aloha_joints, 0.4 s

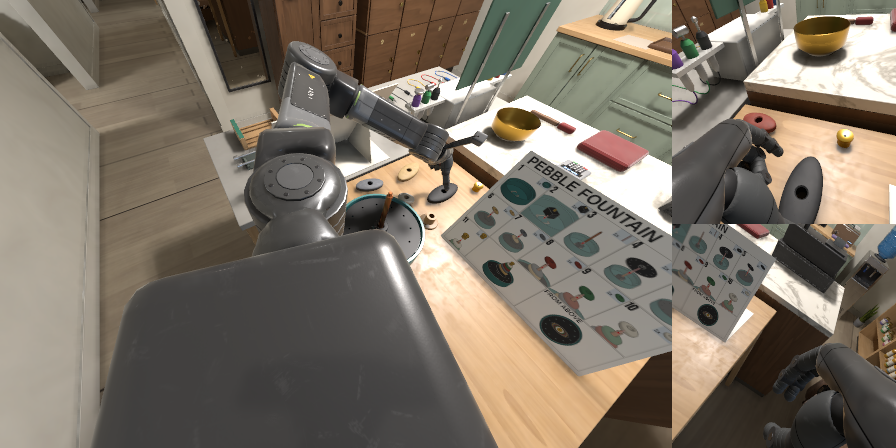R joints 92 89 -72 129 -85 68 -155, 349 -299 304, -4 13 -99, 94 33 0, 30, tips 15 24 124, 24 69 125, 6 70 125, -10 40 66, -22 40 60. L joints 88 81 -113 105 33 -45 120, 481 473 105, 39 -27 -88, -56 -83 0, 55, tips 15 1 125, 15 -94 126, 6 -44 74, -10 -40 66, -22 -39 60. Torso joints 385. Base. Head 75 56. Camera 8 69 604, 15 53 -83, 96 -26 0
[1.541, 1.416, -1.978, 1.826, 0.584, -0.777, 2.101, 0.57, 0.015, 0.001, 0.125, 0.015, -0.094, 0.126, 0.006, -0.044, 0.074, -0.010, -0.040, 0.066, -0.022, -0.039, 0.060, 1.600, 1.561, -1.264, 2.249, -1.482, 1.180, -2.710, 0.32, 0.015, 0.024, 0.124, 0.024, 0.069, 0.125, 0.006, 0.070, 0.125, -0.010, 0.040, 0.066, -0.022, 0.040, 0.060, 0.385, 0.000, 0.000, 0.000, 1.305, 0.983]

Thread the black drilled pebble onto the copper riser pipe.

[1.452, 1.157, -1.984, 1.709, 0.562, -1.170, 2.628, 0.57, 0.015, 0.001, 0.125, 0.015, -0.094, 0.126, 0.007, -0.043, 0.074, -0.010, -0.040, 0.065, -0.021, -0.039, 0.059, 1.601, 1.561, -1.263, 2.248, -1.480, 1.181, -2.710, 0.32, 0.015, 0.023, 0.124, 0.024, 0.069, 0.125, 0.006, 0.070, 0.125, -0.010, 0.040, 0.065, -0.022, 0.040, 0.059, 0.384, 0.000, 0.000, 0.000, 1.305, 0.983]
